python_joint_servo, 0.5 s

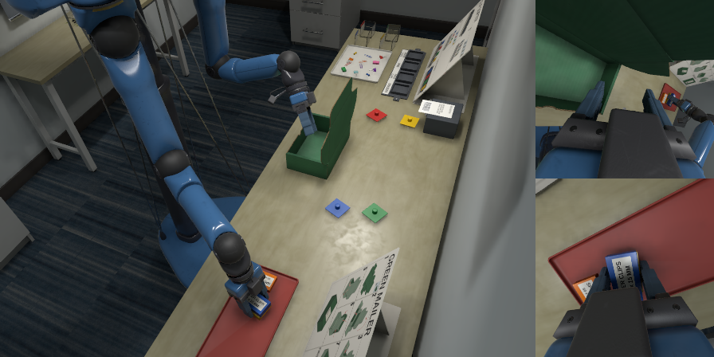R joints 31 16 75 4 -78 -18, 523 -460 844, 23 -6 -97, -23 -97 0, 55. L joints -7 -12 126 21 -79 31, 457 88 994, 50 -42 -76, 20 -80 57, 70. Torso joints 765. Base. Camera 877 -897 1923, -36 58 -73, 89 44 -8
right.servo_j([0.536, 0.279, 1.315, 0.071, -1.361, -0.311])
right.gripper.move(0.055)
left.servo_j([-0.129, -0.206, 2.201, 0.362, -1.380, 0.544])
left.gripper.move(0.070)
torso.move(0.765)
base.move(0.000, 0.000, 0.000)

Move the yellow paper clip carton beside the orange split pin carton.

right.servo_j([0.535, 0.274, 1.374, 0.071, -1.413, -0.307])
right.gripper.move(0.049)
left.servo_j([-0.128, -0.207, 2.202, 0.363, -1.379, 0.544])
